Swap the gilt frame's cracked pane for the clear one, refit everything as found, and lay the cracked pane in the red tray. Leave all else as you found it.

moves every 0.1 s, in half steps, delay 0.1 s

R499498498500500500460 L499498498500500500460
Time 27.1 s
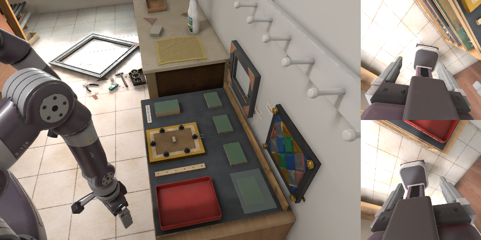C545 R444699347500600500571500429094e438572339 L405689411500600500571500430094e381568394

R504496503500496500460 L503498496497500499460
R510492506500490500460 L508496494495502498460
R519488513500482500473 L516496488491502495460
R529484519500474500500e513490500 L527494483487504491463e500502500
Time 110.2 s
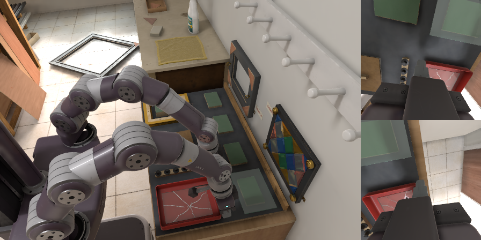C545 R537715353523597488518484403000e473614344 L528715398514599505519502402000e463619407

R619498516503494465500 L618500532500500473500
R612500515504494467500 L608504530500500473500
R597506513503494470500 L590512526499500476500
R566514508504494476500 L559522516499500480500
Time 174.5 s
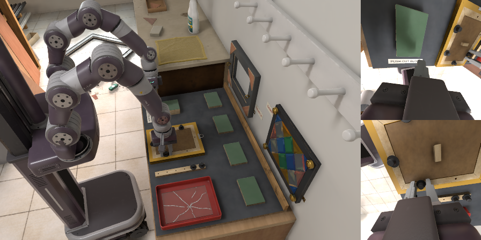C545 R477722424500600500598500518026e444604416 L462708489505595468517468407000e411604501

R504472498
R517470490
R533478480
R555488467
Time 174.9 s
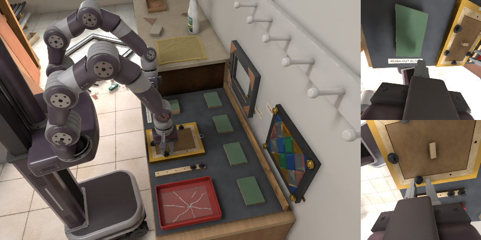C545 R480717422500600500598500518026e443602414 L462708489505595468516468407000e411604501

R573496458
R582498454
R582500454
R571500459
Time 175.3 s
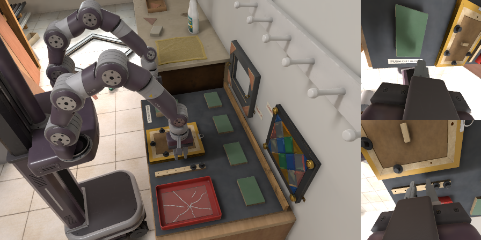C545 R497717413499600500598501518026e451607409 L462709489505595468517468407000e411604501

R555502467
R533510480
R515518490
R504514498
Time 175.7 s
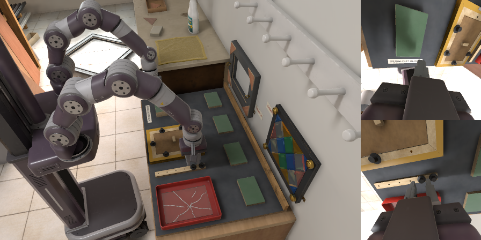C545 R505719408499600500598501518026e456613406 L462709489505595468517468407000e411604501

hold
hold
hold
hold
R498508501
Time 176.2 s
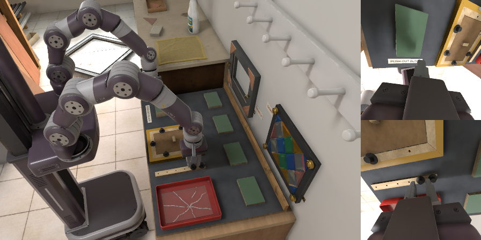C545 R505720408500600500598500518026e456613407 L462709489505595468517468407000e411604501

R496518502
R496522502
R496520502
hold
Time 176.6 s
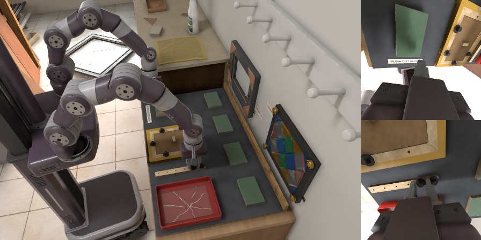C545 R505724408500600500598500518026e458616407 L462709489505595468517468407000e411604501

hold
hold
R497498499499500498473
hold
R498498501500500500500
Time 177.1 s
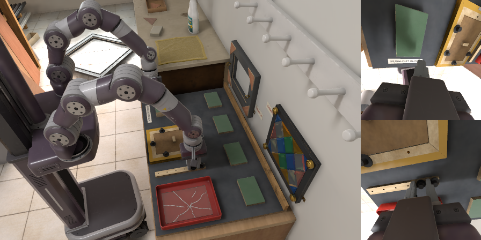C545 R505725408500600500598500518013e458616407 L462709489505595468517468407000e411604501

hold
R498488501
R498472501
R495456504
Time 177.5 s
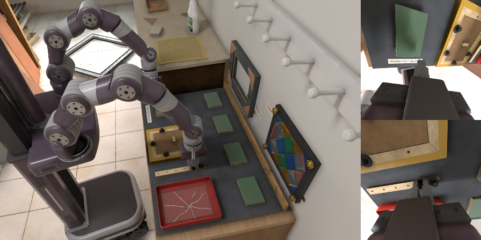C545 R505723408500600500598500518012e457614407 L462709489505595468517468407000e411604501

R495450513
R489458532
R481476558
R475492572
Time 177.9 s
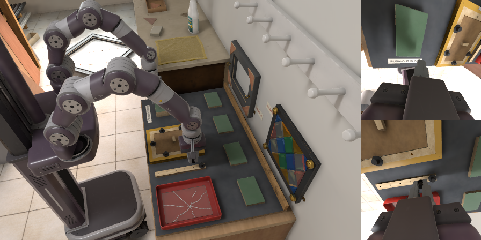C545 R504715413500600500598500518012e453609410 L462709489505595468517468407000e411604501

R475502572
R482510555
R489518532
R495520513
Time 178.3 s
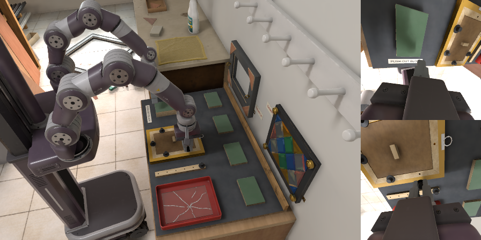C545 R499716426500600500598500518012e452609417 L462709489505595468517468407000e411604501

hold
hold
hold
hold
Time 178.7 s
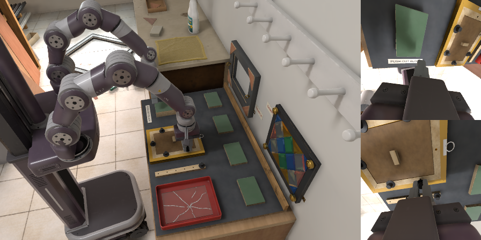C545 R499718426500600500598500518012e453610417 L462709489505595468517468407000e411604501

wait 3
R497502504
R495504507
R495508509
R496512506
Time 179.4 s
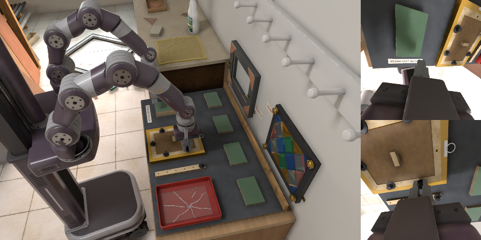C545 R499719428500600500598500518012e453611418 L462709489505595468517468407000e411604501

R497512504
R498510501
hold
hold
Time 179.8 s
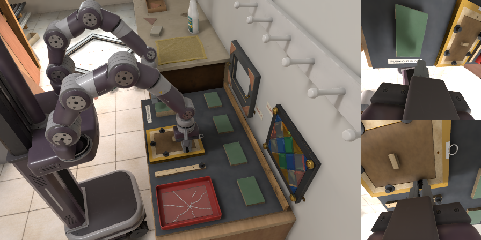C545 R499722428500600500598500518012e454612418 L462709489505595468517468407000e411604501

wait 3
R497508499
R497516499
R497522499
R497526499
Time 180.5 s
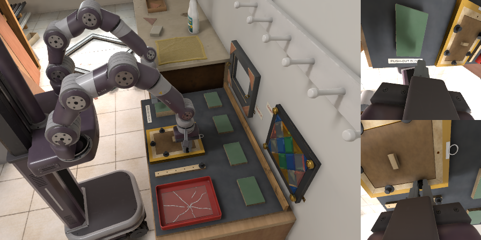C545 R499722428501600500598499518012e454613418 L462708489505595468516468407000e411604501

hold
R497524499
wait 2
R497510499
R497500499501500502514
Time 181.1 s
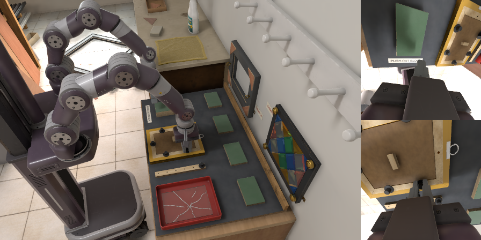C545 R499722428501600500598499518012e454613418 L462708489505595468516468407000e411604501

R497498499
hold
hold
R498494501
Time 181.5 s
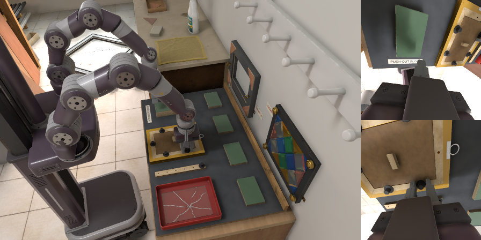C545 R499723428500600500598500518026e454613418 L462709489505595468517468407000e411604501

R500482500
R503470496
R511470481
R526478466
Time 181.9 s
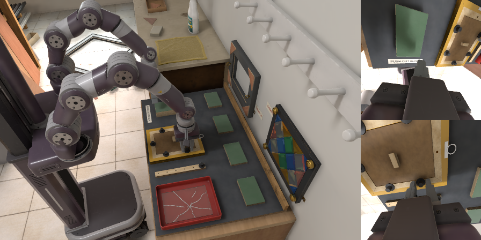C545 R499719427500600500598500518026e453610417 L462709489505595468517468407000e411604501

R541488447
R552496433499502498500
R550500434
R540502445
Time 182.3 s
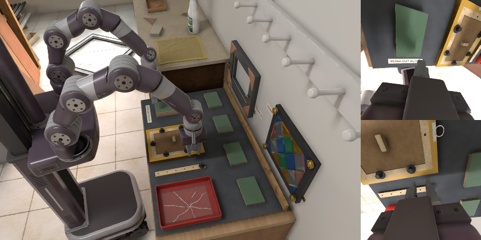C545 R509717416500600500599500517026e457614410 L462709489505595468517468407000e411604501

R524510466
R510516484
R505512496
hold
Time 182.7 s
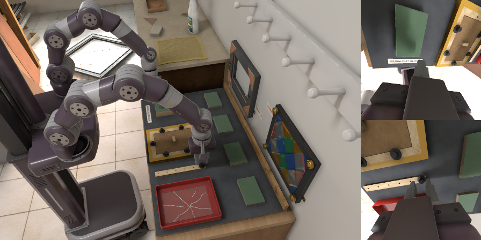C545 R514719409500600500599500517026e460617407 L462709489505595468517468407000e411604501

hold
hold
hold
R498510501
R498520501
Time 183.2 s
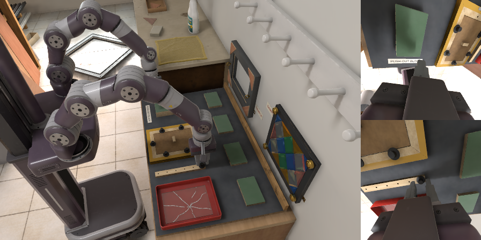C545 R514720409501600500599499517026e460618407 L462709489505595468517468407000e411604501

R496524502
R497520504
R499512503500500500500
hold
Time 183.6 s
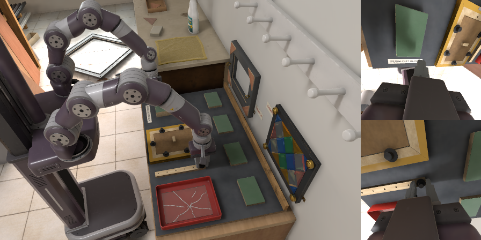C545 R514725410500600500599500517026e462621408 L462709489505595468517468407000e411604501

hold
R497498499500500500473
hold
hold
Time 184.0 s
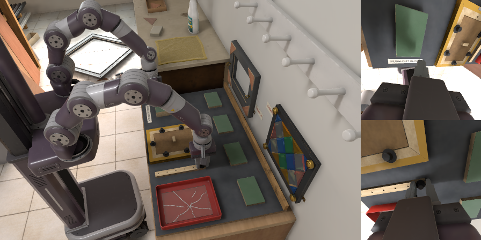C545 R514725410500600500599500517013e462621408 L462709489505595468517468407000e411604501

R498498501
R498496501
R498482501
R498466501
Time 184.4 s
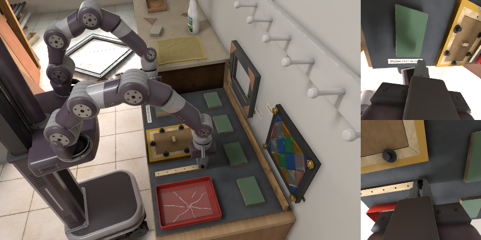C545 R514724410500600500599500517012e462620408 L462709489505595468517468407000e411604501

R496452506
R494450516
R493464537
R490482558
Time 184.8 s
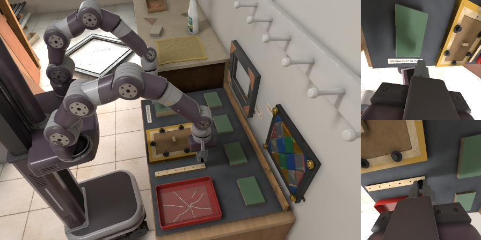C545 R513715413500600500599500517012e458615409 L462709489505595468517468407000e411604501

R487492579
R485496594
R483498599
R484500596
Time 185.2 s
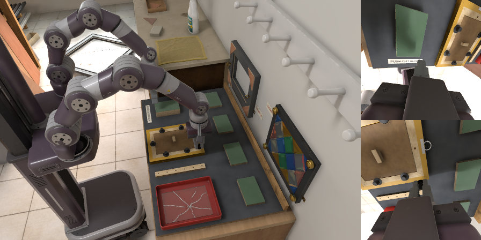C545 R510714431500600500599500517012e457614419 L462709489505595468517468407000e411604501

R486502582
R489504565
R492512539
R495520518
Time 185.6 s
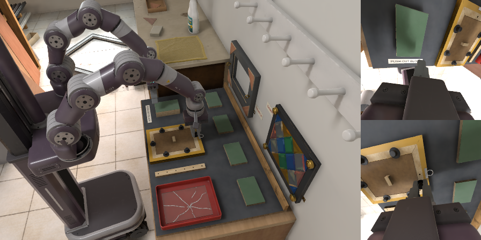C545 R508716445500600500599500517012e456616427 L462709489505595468517468407000e411604501

R495516504
hold
hold
hold
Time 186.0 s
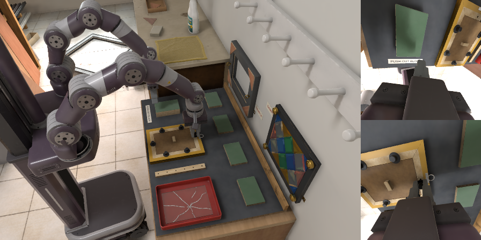C545 R508718446500600500599500517012e457618427 L462709489505595468517468407000e411604501

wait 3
R499502503
R498506505
R496510506
R496512506
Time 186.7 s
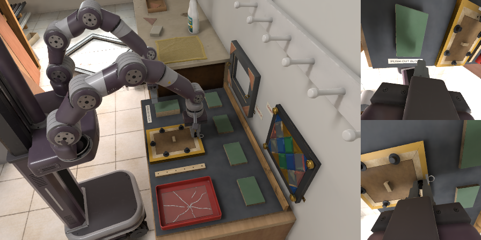C545 R508719447500600500599500517012e457619428 L462709489505595468517468407000e411604501

R497512504
R499510498
R499504498
hold
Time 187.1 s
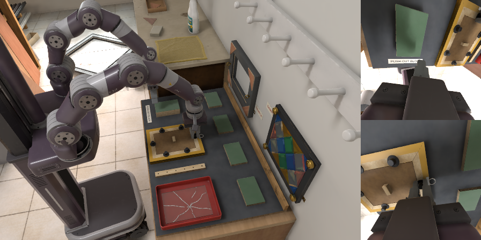C545 R508722447500600500599500517012e458620428 L462709489505595468517468407000e411604501

hold
R499508498
R497516499
R498520501
R497524499
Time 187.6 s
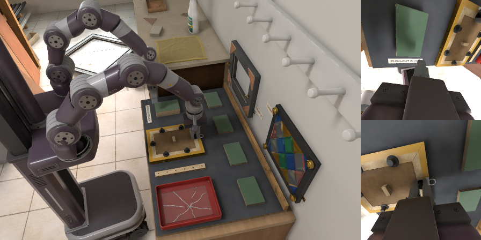C545 R508722447501600500599499517012e458621428 L462708489505595468516468407000e411604501

hold
R499524498
hold
hold
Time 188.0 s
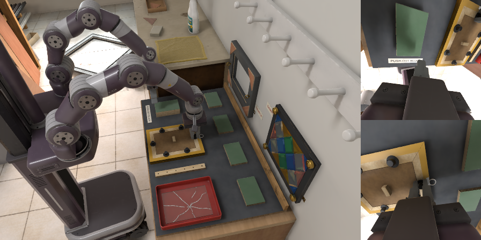C545 R508722447500600500599500517012e458621428 L462708489505595468516468407000e411604501

R499510498
R499500498500500500514
R499498498
hold
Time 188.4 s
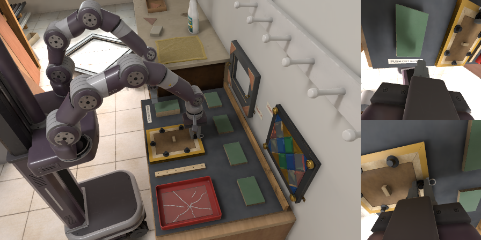C545 R508723447500600500599500517027e458621428 L463709489505595468517468407000e411604501

hold
R496494500 L497498499499500498540
R498480501 L497498499500500500540
R497466499500500500540 L498500501500500500540
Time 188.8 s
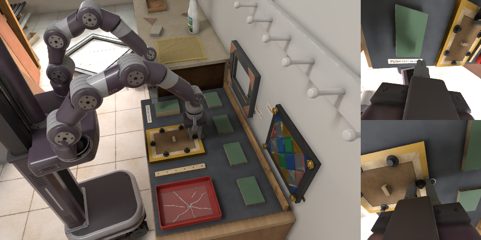C545 R508721447500600500599500517026e457619428 L462709489505595468516467407031e411604501

R488450488500500500540 L498500501500500500540
R473442475500500500540 L498498501500500500540
R458446458500500500527 L497498499500500500525
R442458444
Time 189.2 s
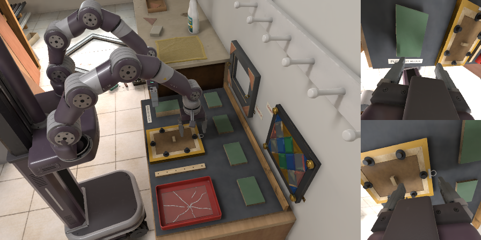C545 R503711442501600501599499517094e451610424 L462709489505595468516467407094e411604501

R432468433
R431470431
R435472434
R438474441
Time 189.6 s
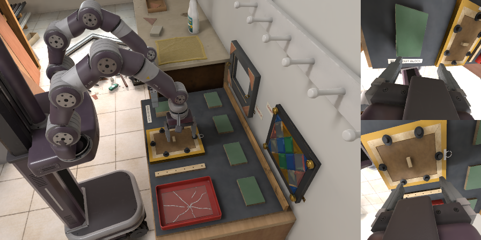C545 R490704428501600501599499517094e441599416 L462709489505595468516467407094e411604501

R451480455
R467486469
R483494484
hold
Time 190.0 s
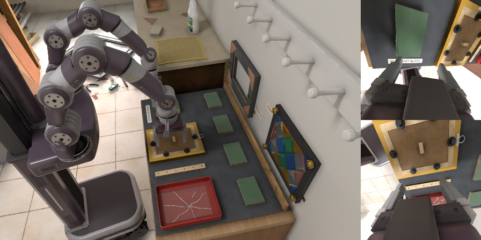C545 R483702421501600501599499517094e435595412 L462709489505595468516467407094e411604501

hold
R498498501
hold
hold
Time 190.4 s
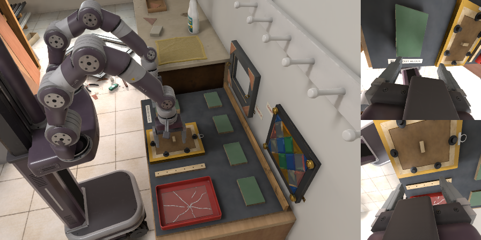C545 R483702421500600500599500517094e435595412 L462709489505595468516467407094e411604501

hold
hold
hold
hold
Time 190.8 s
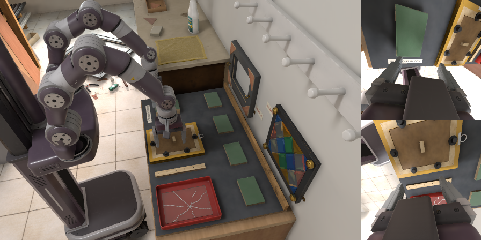C545 R483702421500600500599500517094e435595412 L462709489505595468516467407094e411604501

hold
hold
hold
hold
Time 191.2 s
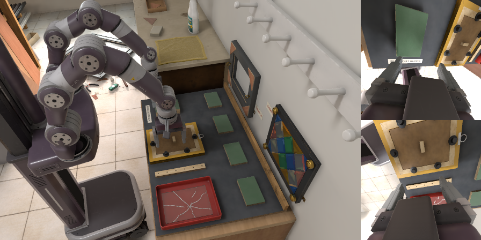C545 R483702421500600500599500517094e435595412 L462709489505595468516467407094e411604501

done
